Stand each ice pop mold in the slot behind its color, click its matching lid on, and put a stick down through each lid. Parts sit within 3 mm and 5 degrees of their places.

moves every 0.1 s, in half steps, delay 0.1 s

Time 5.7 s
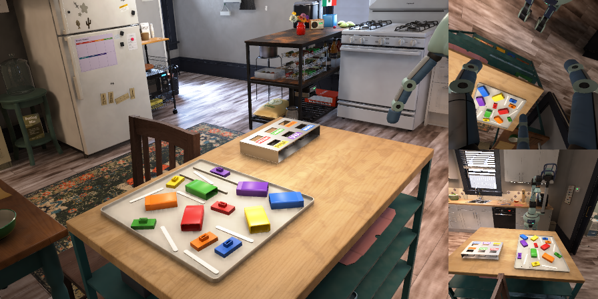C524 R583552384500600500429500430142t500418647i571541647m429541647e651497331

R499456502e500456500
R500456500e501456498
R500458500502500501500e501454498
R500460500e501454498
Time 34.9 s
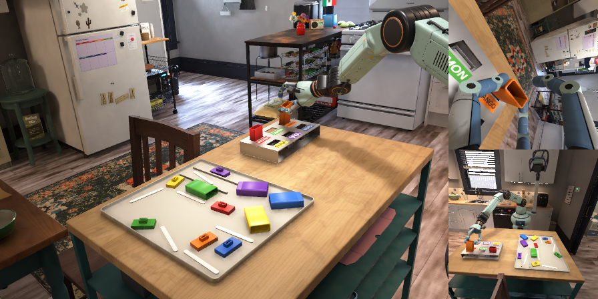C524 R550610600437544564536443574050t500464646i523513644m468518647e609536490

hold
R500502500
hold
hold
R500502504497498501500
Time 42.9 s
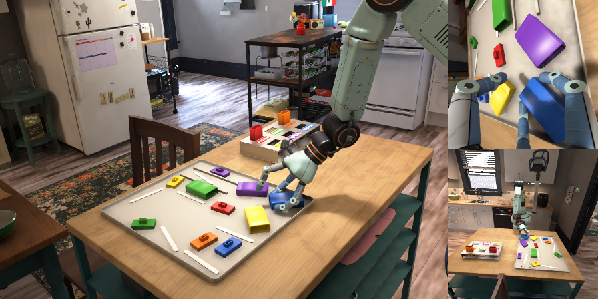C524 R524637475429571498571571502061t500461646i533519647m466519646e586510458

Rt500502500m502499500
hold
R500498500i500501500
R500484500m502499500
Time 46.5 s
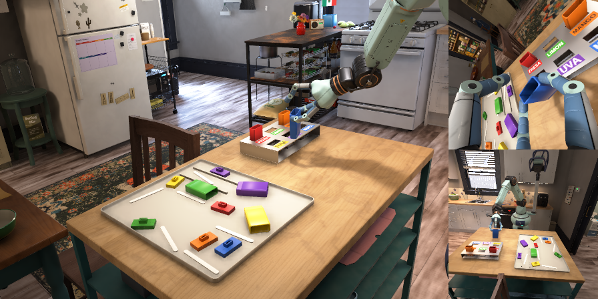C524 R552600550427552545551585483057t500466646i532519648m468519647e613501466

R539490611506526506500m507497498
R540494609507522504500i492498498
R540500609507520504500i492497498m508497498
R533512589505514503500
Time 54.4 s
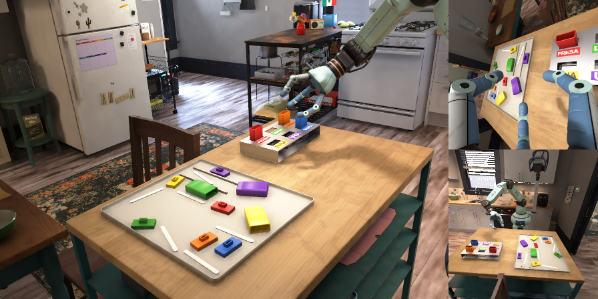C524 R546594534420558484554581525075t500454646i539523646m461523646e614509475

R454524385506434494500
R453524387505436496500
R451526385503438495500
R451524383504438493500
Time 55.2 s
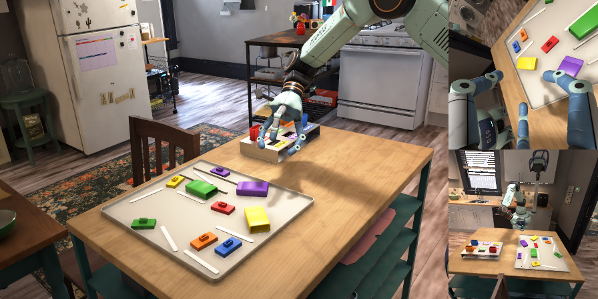C524 R527604483466567434516574566075t500454646i539523646m461523646e591514466

R454532385504454498500
R458548394502460497500
R462564403502464497500
R472570433503474499500
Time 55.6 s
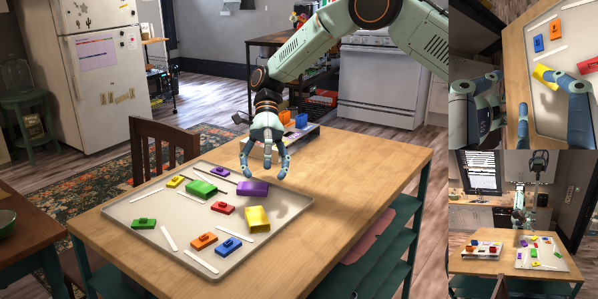C524 R518612458493570428494571570075t500454646i539523646m461523646e577519457

R484566460503484499500
R494546483
R498526492500498500500
R499510497
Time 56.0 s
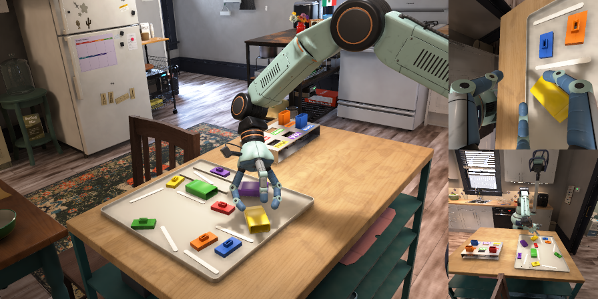C524 R514625447504571429485570570075t500454646i539523646m461523646e569527454

hold
R500500500
hold
R500502500
R498520496500500493500
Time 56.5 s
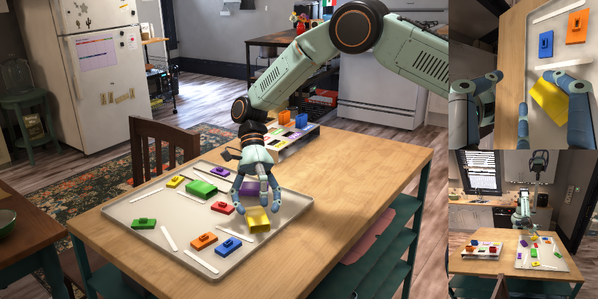C524 R514626447504571429485570569075t500454646i539523646m461523646e568528454

R492540493502500485500
R494548494501500487500
R498544496
R500526500
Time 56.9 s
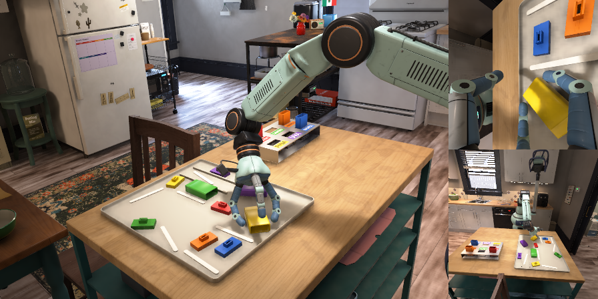C524 R514634446509570429490571570075t500454646i539523646m461523646e565534454

hold
hold
Rt500505500i496498500m504498500
hold
Rt500505500i496497500m504497500
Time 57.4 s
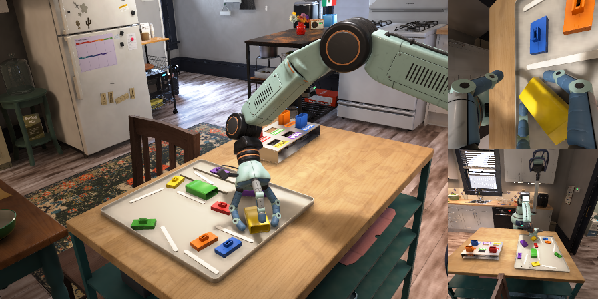C524 R514636446509570430490571570074t500455646i539523646m461523646e564537455

Rt500505500i496497500m504497500
Rt500505500i496497500m504497500
Rt500502500i497499500m503499500
Rt500502500i498499500m502499500
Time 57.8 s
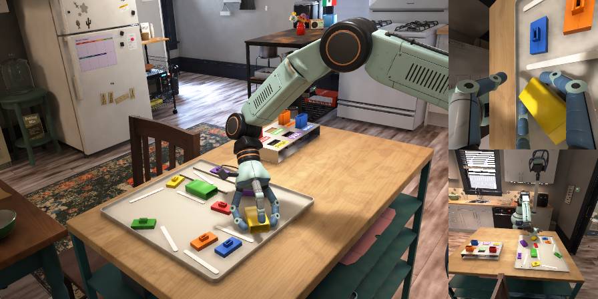C524 R514636446509570430490571570062t500461647i534520646m466519646e564537455

Rt500502500i498499500m502499500
hold
R500486500t500500501m501500500
R500468500498500499500t500499500m501500500
R500448500496500500500
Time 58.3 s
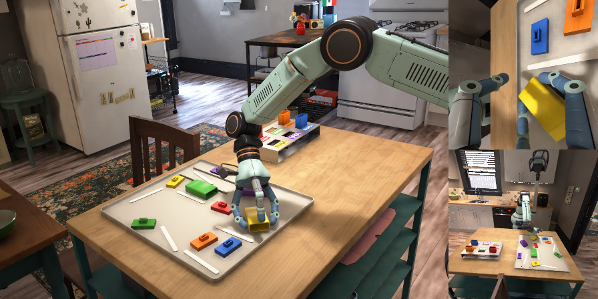C524 R514634446509570429490571570059t500463647i533519647m467519647e564536455

R501434503496500500500m502500500
R501422503494500499500
R499422502494500499500m502499500
R500436500494498499500i498500500
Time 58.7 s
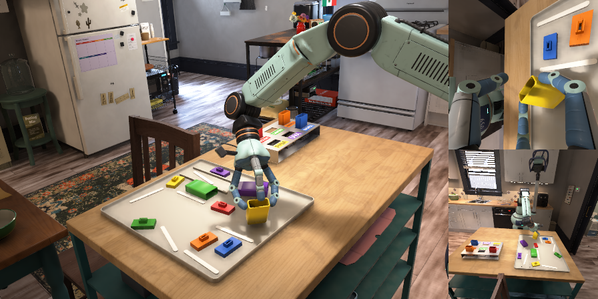C524 R514620446509568427491574567059t500463647i533519647m467519647e567529454

R500452500m503499500
R500472500
R500486500497500501500i497499500
Rm503499499
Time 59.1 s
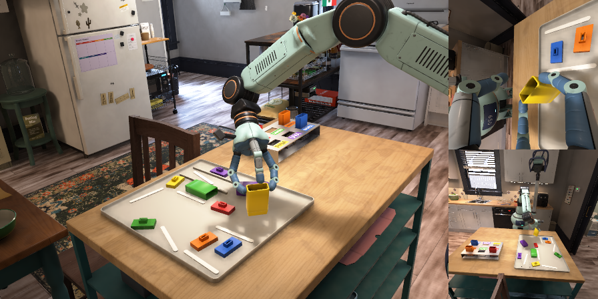C524 R514610446510566426490575565059t500463647i533519647m467519647e569524453

hold
hold
hold
hold
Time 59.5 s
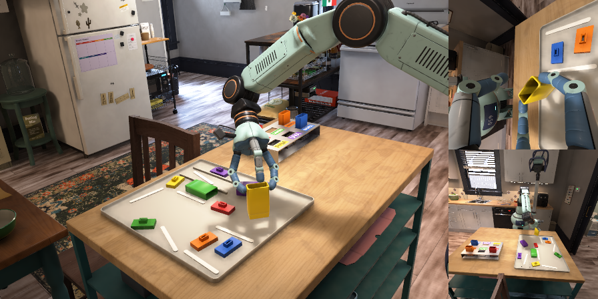C524 R514610446510565425490576565059t500463647i533519647m468518647e569525453

Ri496499499
hold
hold
hold
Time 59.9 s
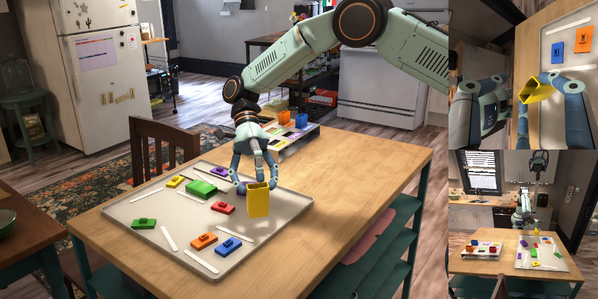C524 R514610446510565425490576565059t500463647i533519647m467518647e569525453

hold
hold
Ri496499499
hold
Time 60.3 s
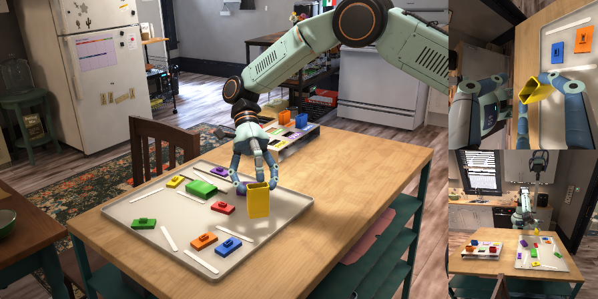C524 R514610446510565425490576565059t500463647i532519647m467518647e569525453

Rm504500499
R502496508500504500500t500501500i497499499m503500499
R508484537500512500500t500504499i494497499m506497499
R518474571496524502500t500507499i491495498m510495498
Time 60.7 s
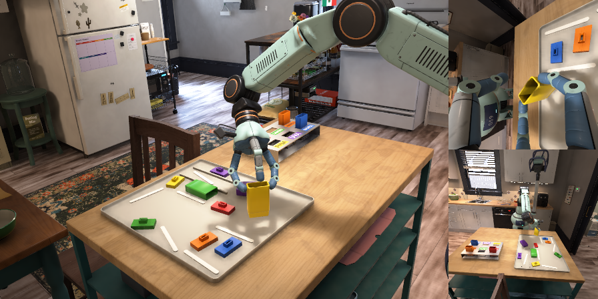C524 R514609448508565425492576565058t500463647i532518646m467519646e570524453

R528478595495542504500
R532484607494556506500t500504499
R530488606491562507500t500497501i498502500m502501500
R530490603491566507500i497502500m502502500
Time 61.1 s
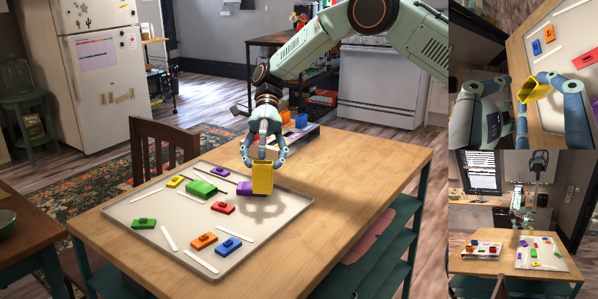C524 R519605469480562424511578561051t500470645i532515646m468516646e580520462

R528492598492568505500i497503500m503502500
R528492591492568505500i496501500
R526492582493568508500i495501500m505501500
R524492581493568508500m505500500
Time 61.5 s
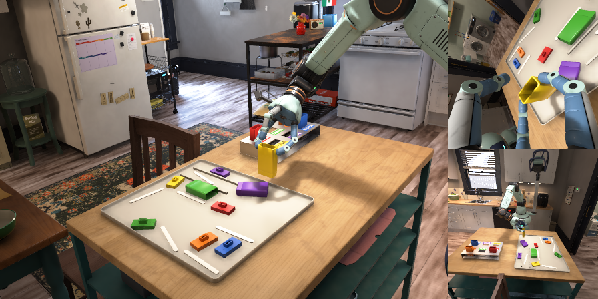C524 R524603490442555441535583543056t500466647i532519647m468518647e594515469

R523492579492566505500i494499499
R523492583492570505500m506498499
R522492580494568506500i494498499
R521492582493568508500i494497498m507498498
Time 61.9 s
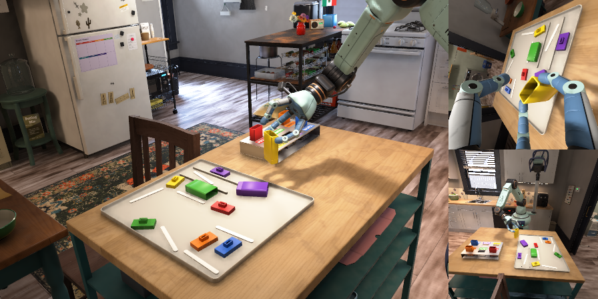C524 R528601509417550474547587517057t500466647i532519647m468519648e604509470

R520490584493568508500i493497498
R521492587491568507500m508498498
R521490591492568505500i492498498m508498498
R521492598492568505500m508497498
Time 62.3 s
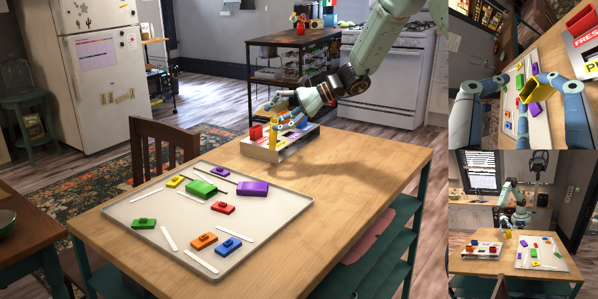C524 R533599529412545516543589487056t500466647i532518647m468518647e608505468

R521496603494562506500m509497498
R518504599495552504500i491498498
R513520573498536503500
R506530545499520502500m510498498
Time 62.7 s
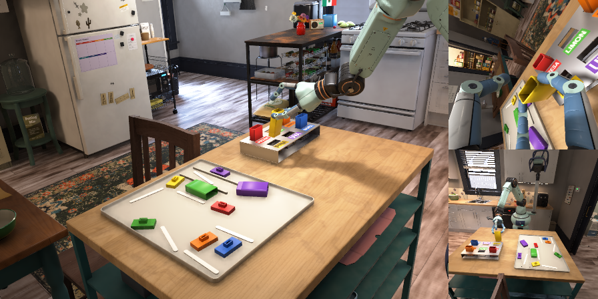C524 R538600551425544549531589467055t500466647i532517647m468517647e607506468

R499524521500510500500i490498498
R499512509m510498497
Ri489498498m511498497
R499502502
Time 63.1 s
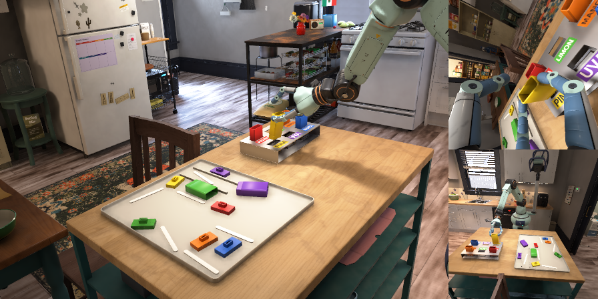C524 R539604555428544554528589465055t500466647i532517647m469517647e605510471

hold
Ri488498497
Rm511498497
Ri487498497m512498497
R501506498505500508500
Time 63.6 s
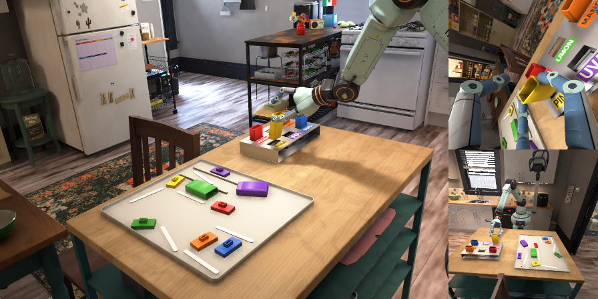C524 R539604556428544554528589465055t500466647i532517647m469517647e605510471

R501516498508500514500
R503522499507500511500i486498497
R503516499m513498497
R501512498
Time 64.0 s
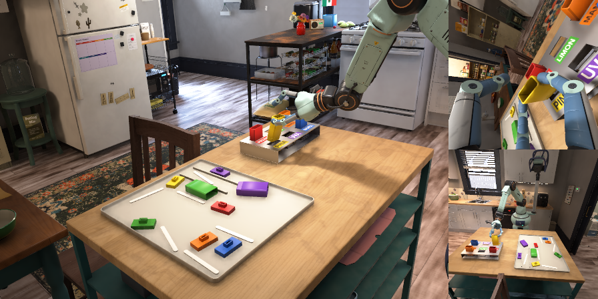C524 R539607555425537555522592468055t500466647i532517647m469517647e604513474

R500512500
R500510500i485498497m514498497
R497508501
hold
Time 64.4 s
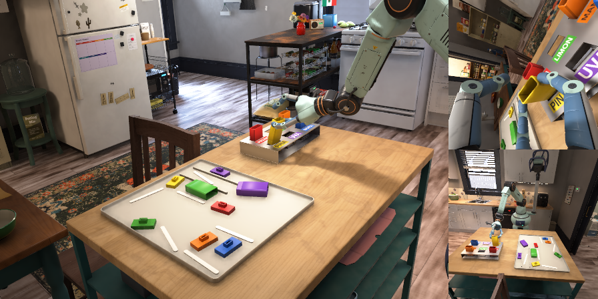C524 R539609555425536555522592469055t500466647i532517647m469517647e604515475

R498504499i485498496
Ri484498496m515498497
hold
hold
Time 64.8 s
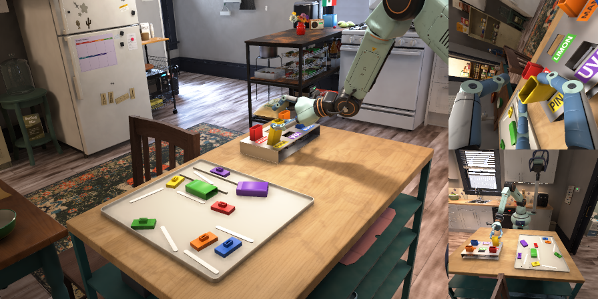C524 R539610555425536555522593469055t500466647i531517647m468517647e604516476

R497504501500502500500m516498496
R494506499499502502500
R494510499m517497496
R498510499i483498495
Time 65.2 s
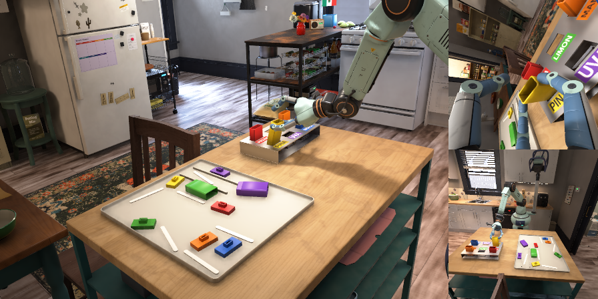C524 R538611555425536556521593468055t500466647i531517647m469518647e603516476

R507506500
R513502501m517496495
R511506502501500498500i483499495
R502510501500500496500m518496495
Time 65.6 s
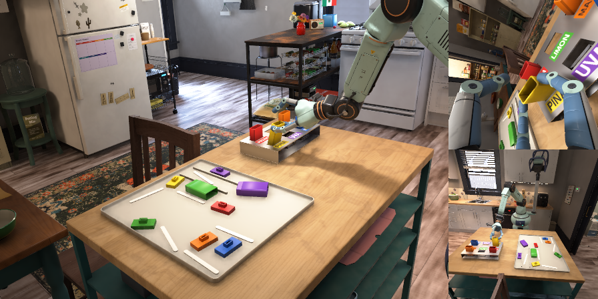C524 R539612555425536556521593468055t500466647i531517647m468518647e603517477

R493510500497500489500i482499495
R487510502496500484500m519497495
R480512502497500477500
R475514504496500475500
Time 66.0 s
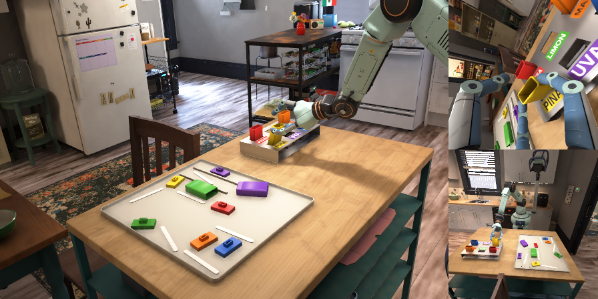C524 R539615556428542555528590467054t500466647i531517647m468517647e602517476

R480516502498500480500i482498495m520497494
R489516503499502490500
R496516502
R500512500498500499500t500494500i487501496m515500495
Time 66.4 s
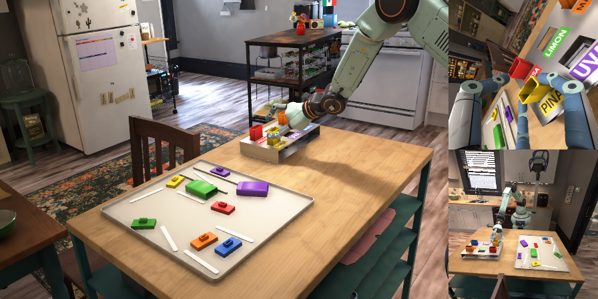C524 R535619556435553555540585466054t500466647i531517647m469517647e599517474

Rt500490500i491504497m511503496
Ri492506497m509504497
R500504500i493507498m508505498
Ri494507498m506505498
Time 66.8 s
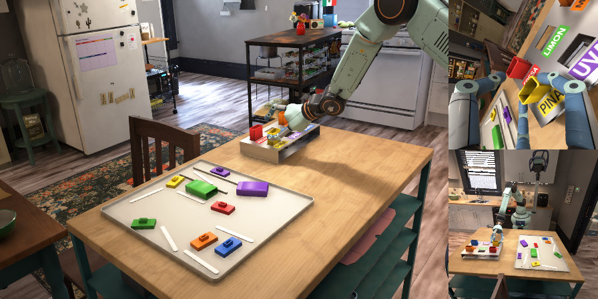C524 R535620556435553555540585465061t500458647i532518645m469518645e599518475

R500506500i496507499m505505499
Ri497506499m504505499
Ri498504500m502504500
Ri498503500m501504500
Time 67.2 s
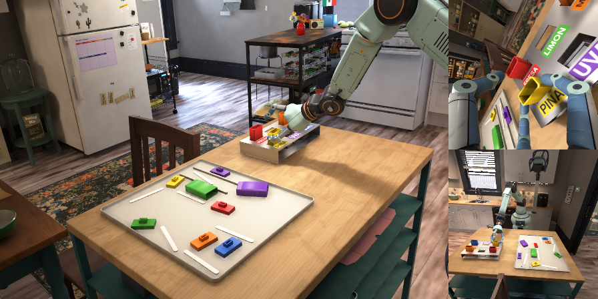C524 R534620556435553554540585465065t500456647i533523645m468521645e598518475

Ri499503501m500503501
Rm499503501
Ri500502501m499502501
Rm498502501
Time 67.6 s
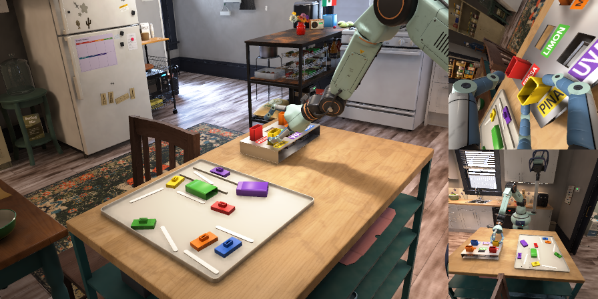C524 R535620556435553554540585465069t500456647i533526646m467525646e598518475

Ri502498501m497499501
Ri503497501m496497500
Ri504496500m496497500
R500492500t500505500i497494500m503495500
